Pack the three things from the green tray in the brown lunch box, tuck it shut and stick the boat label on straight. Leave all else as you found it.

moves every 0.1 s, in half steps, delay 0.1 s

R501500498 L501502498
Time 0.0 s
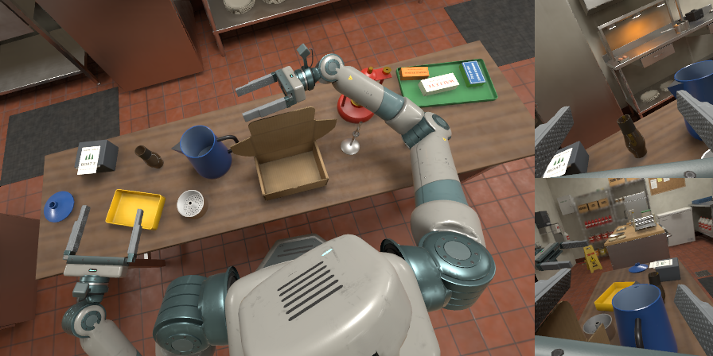C570 R463654360405507469474538589128e596677341 L376660287502507600596527496128e412703160

E491499
E468498
E434495
E401493
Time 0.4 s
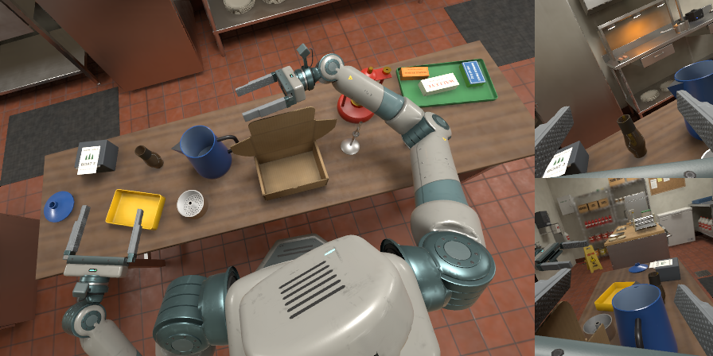C570 R463654360405507469474538589128e596677341 L376661288502507600596527496128e412703160

E375491
E362490
E363490
L502500498 E379492
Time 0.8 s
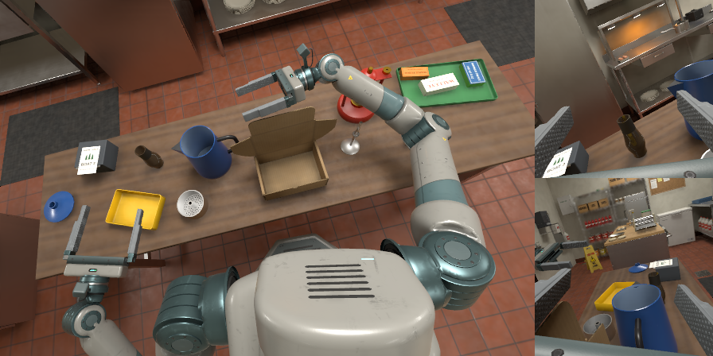C570 R463654360405507469474538589128e596677341 L376661288502507600596527496128e412703160

E409494
E446496
hold
hold
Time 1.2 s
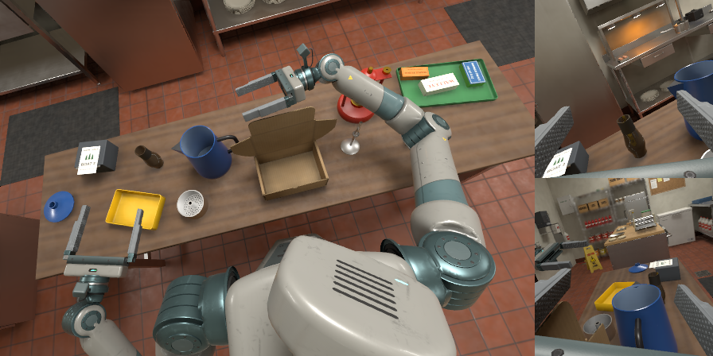C570 R463654360405507469474538589128e596677341 L376660288502507600596527496128e412703160

hold
hold
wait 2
R501488497
R501472497
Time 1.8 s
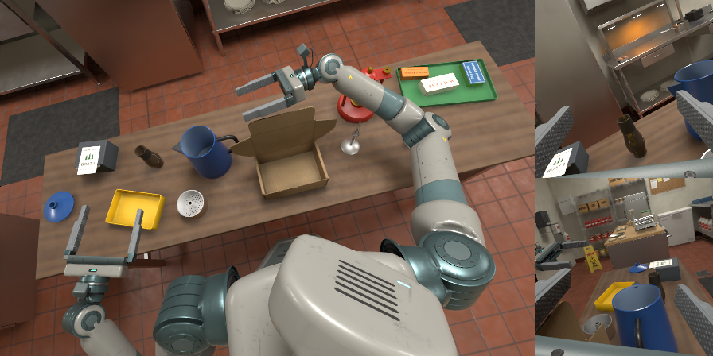C570 R463654360405507469474538589128e596677341 L376660288502507600596527496128e412703160

R501442497
R502416499
R502398499
R503394497
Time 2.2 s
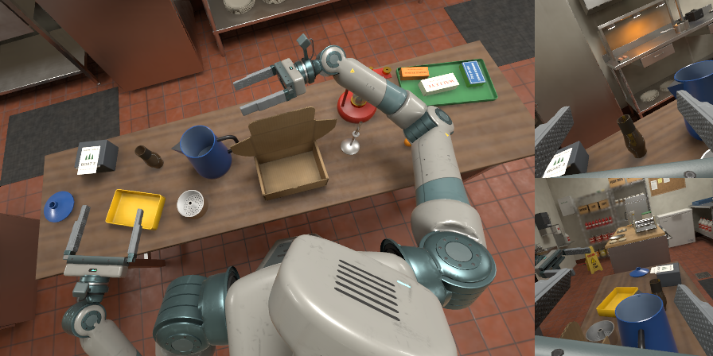C570 R463644360405507469474538589128e596672343 L376660288502507600596527496128e412703160

R503410497
R503432497
R501462497
R501482497
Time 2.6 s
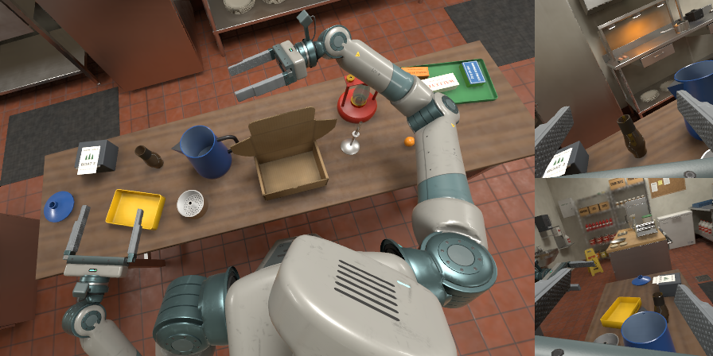C570 R463630360405507469474538589128e595663347 L376660288502507600596527496128e412703160

hold
hold
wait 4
R503502497
hold
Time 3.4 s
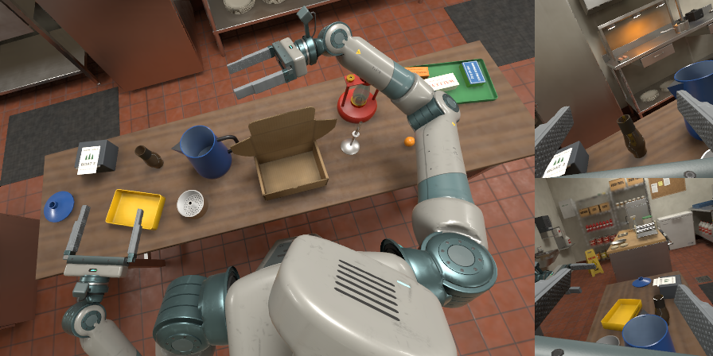C570 R463629360405507469474538589128e595662347 L376660288502507600596527496128e412703160

hold
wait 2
B498495503
B493487508
B488476513
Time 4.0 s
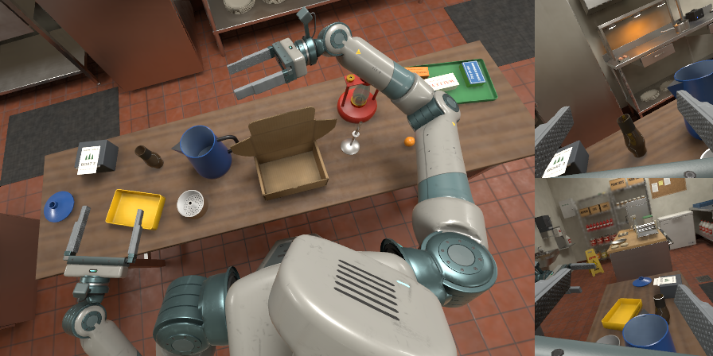C570 R463629359405507468473538588128e596662347 L376661287501507600596526497128e412703160

B484467518
B480458523
B477452527
B474446530
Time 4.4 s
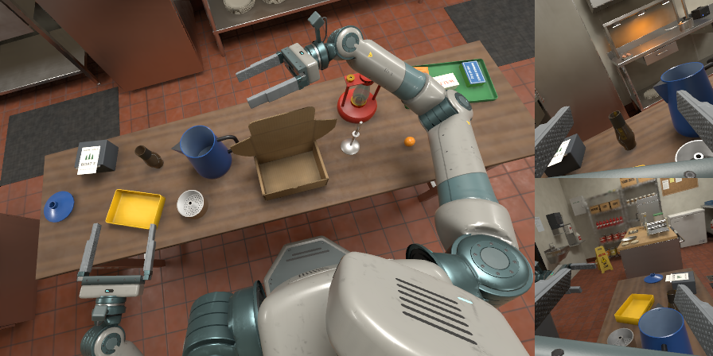C570 R471629352407507463468538587128e603662347 L389661274496507600596526502128e429703151

B473442532
B471438534
B471437535
B471438535
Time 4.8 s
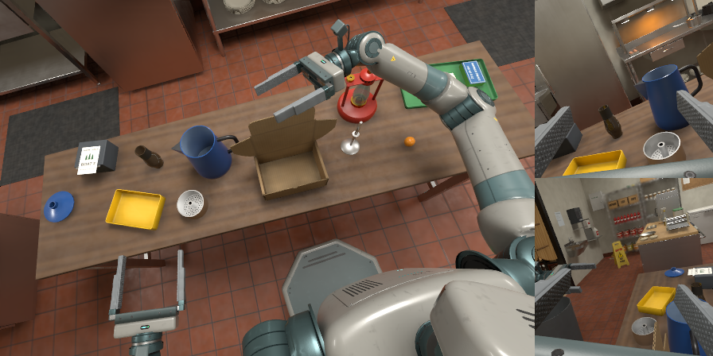C570 R486629340411507454460538583128e617662349 L411661255486507599596526512128e462703137

B473441533
B474445531
B476450528
R500502498 B479456525
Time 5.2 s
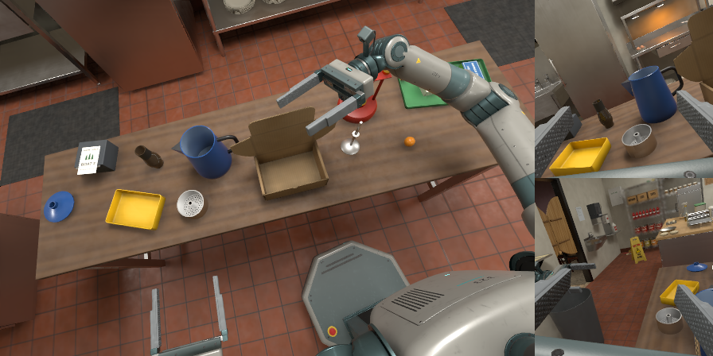C570 R501629331416507446452538579128e631662352 L435660239476507597594527521128e498703126

B483464520
B487473515
B492483510
B496492505
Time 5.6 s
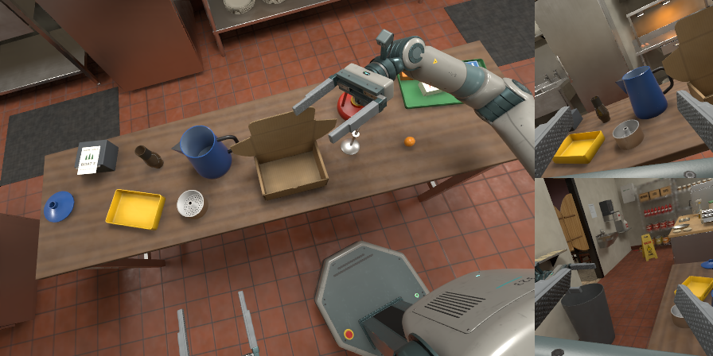C570 R511629326419507441448538576128e640662354 L450660230471507595593527526128e521703120

hold
hold
hold
hold
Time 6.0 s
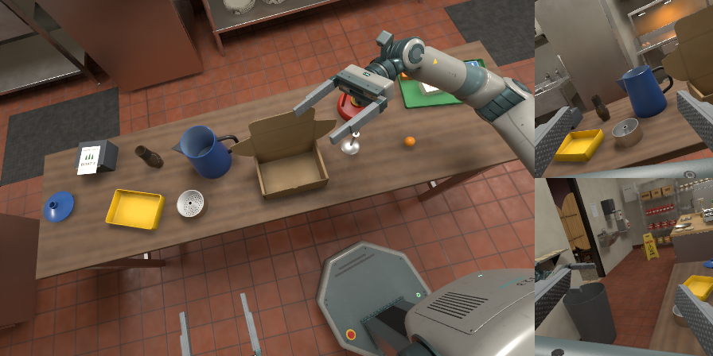C570 R510629325420507441447538576128e640662354 L450661230471507595593526526128e524703120

hold
hold
hold
Re504490503
Re513472509
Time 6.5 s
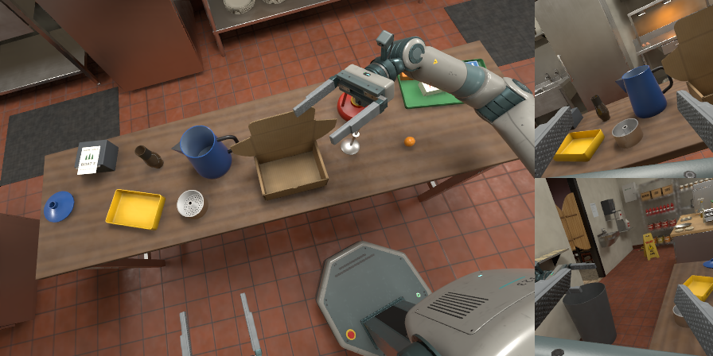C570 R511629325420507441447538576128e640662354 L450660230471507595593527526128e524703120

Re522454514
Re524444515
Re524438515
Re522442514
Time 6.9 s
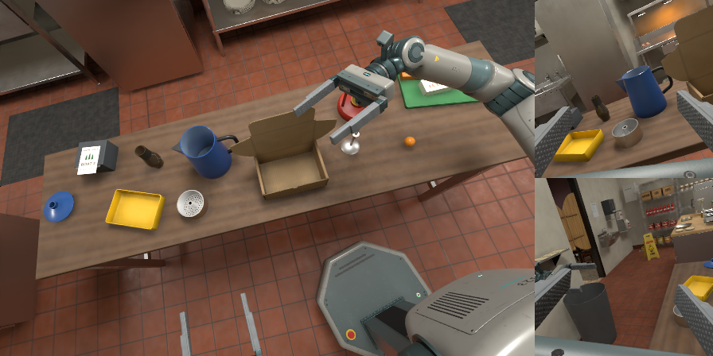C570 R511629325420507441447538576128e643656356 L450660230471507595593527526128e524703120

hold
hold
hold
hold
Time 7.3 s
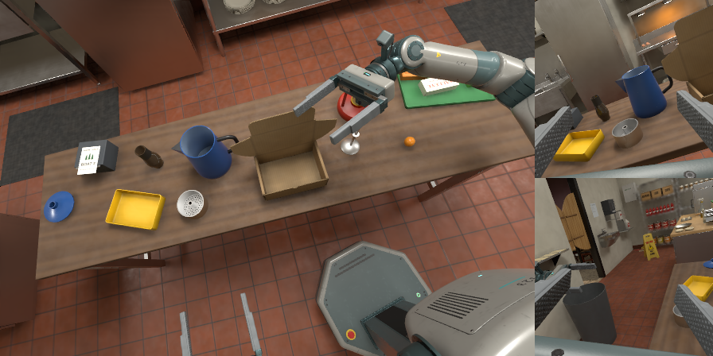C570 R511629325420507441447538576128e646649358 L450660230471507595593527526128e524703120

R504502500500500500460
R515506504502504500460
R530510515504510498460
R558520531507520495484
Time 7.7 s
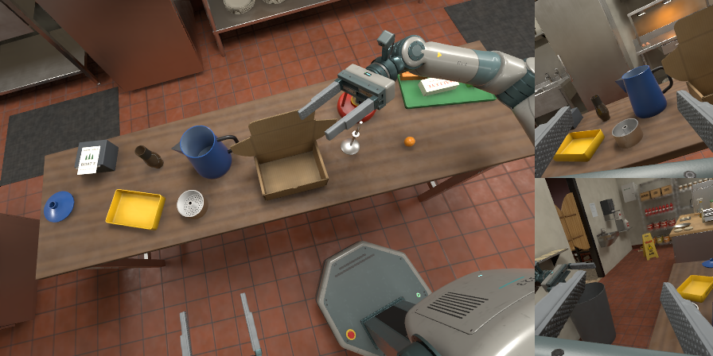C570 R512629326419507442448538577083e646649358 L450660230471507595593527526128e524703119

R584530548511530493500
R606540560513538490500
R619546568515542490500e668446470
R624550574515544488500
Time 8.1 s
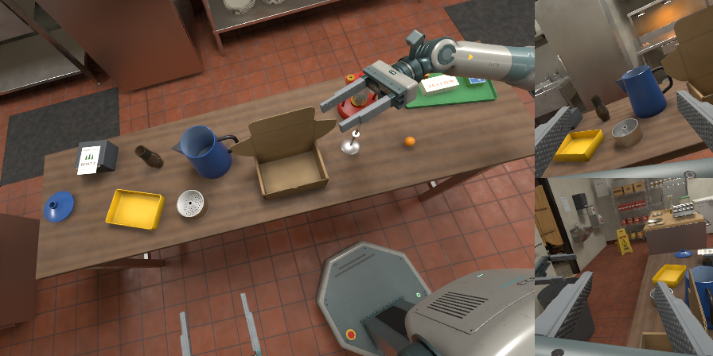C570 R524634334411514457464535586076e663645357 L450660230471507595593527526128e524703120

R626552576514544486500
R626554578512544484500
R626554578512544482500
R626554580510544483500
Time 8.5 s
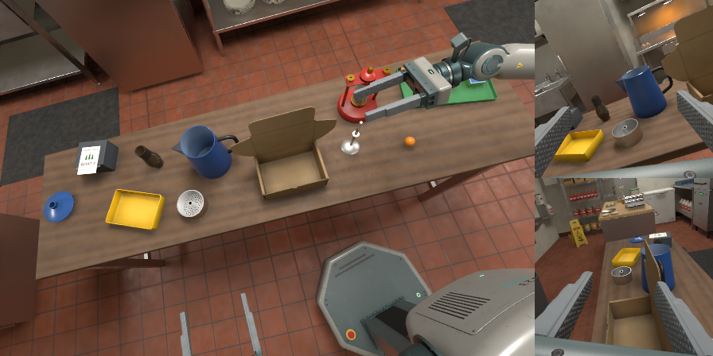C570 R542641344405522478486531594076e690636349 L451660230471507595593527526128e524703120

R626556580510544483500
R628558579508544481500
R628558579508544481500
R628558579506544481500
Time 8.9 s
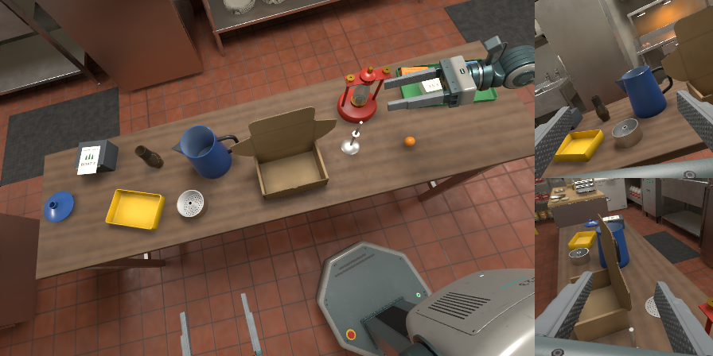C570 R565651359406533506515525596076e709628338 L451660230471507595593527526128e524703120

R629558581506544479500
R629560581504544479500
R630560579502542480500
R632560579502542480500
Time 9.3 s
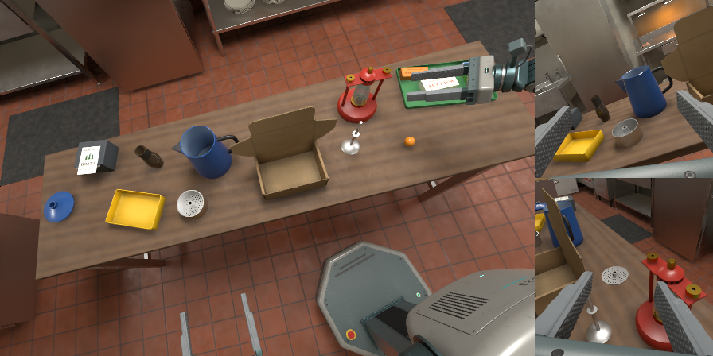C570 R586661372414542529540520590076e722628326 L451660230471507595593527526128e524703120

R634558577500544480500
R634558577498544480500
R636558574496544480500
R636558573496542480500
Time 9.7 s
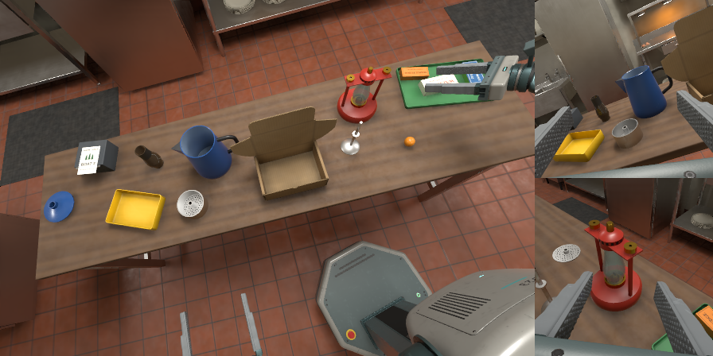C570 R607670384428551548562515577076e731630316 L451660230471507595593527526128e524703120

R637558570494542481500
R639556568494542481500
R639556566492542481500
R639556566490542483500e514506478
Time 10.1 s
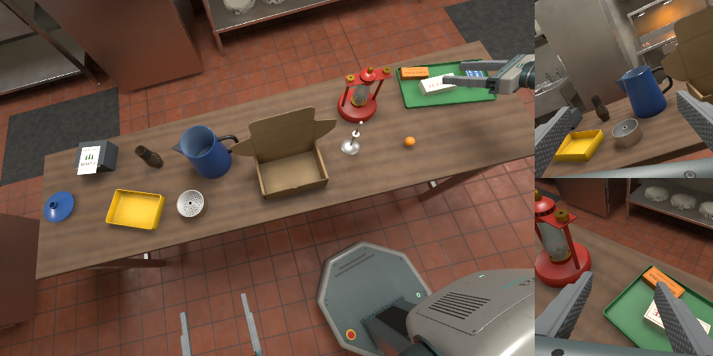C570 R629679395447559560579510560076e735630309 L451660230471507595593527526128e524703120

R639558564488542483500e508506485
R641558564488542485500e505506491
R638560560488542485500e502504498
R636562560486542486500
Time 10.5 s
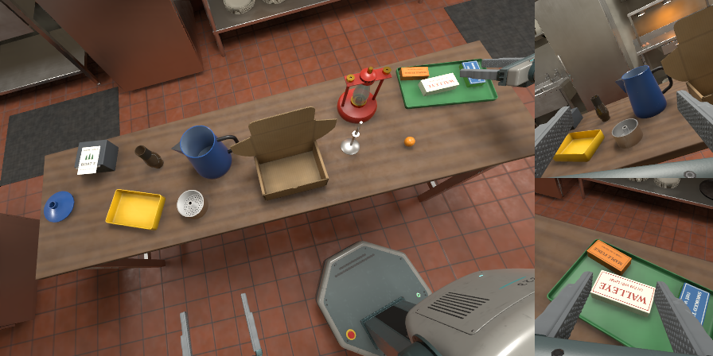C570 R652688406467567566591506540076e737630306 L451660230471507595593527526128e524703119

R630566559486542488500
R614568557487538490500
R595570551487534491500
R563562539491524493500
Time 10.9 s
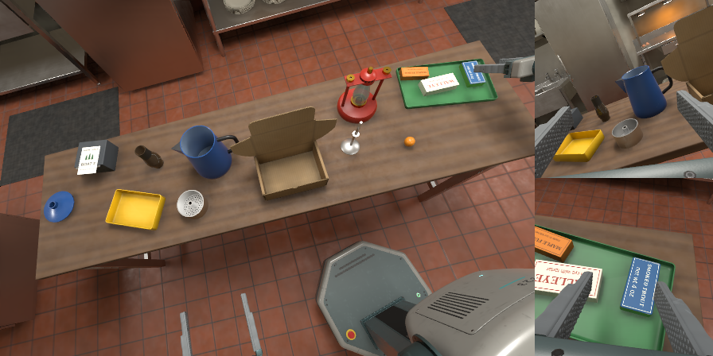C570 R672699415486574566598502519076e736631308 L451660230471507595593527526128e524703119

R535548526493516495500e483502528
R516530514e490500519
Re495498511
hold
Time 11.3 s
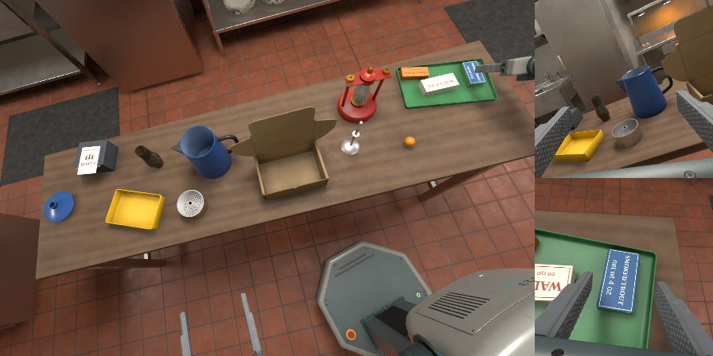C570 R678706420493577564599500510076e733632312 L451660230471507595593527526128e524703120

hold
hold
hold
R498508502500500500496
R495518509
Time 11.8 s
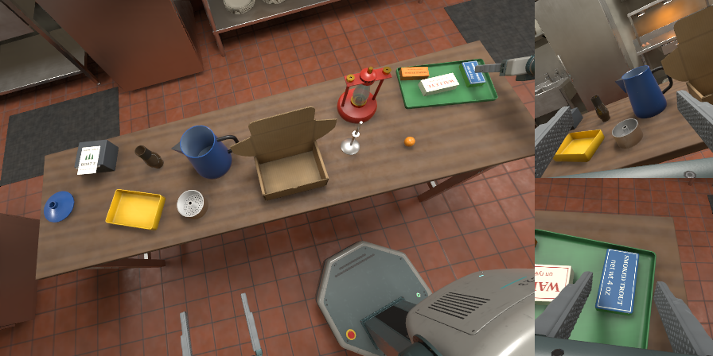C570 R678706420494577564600500510076e733632313 L451660230471507595593527526128e524703120

R492534517500502500500
R491548523500504500500
R491560529
R492564531
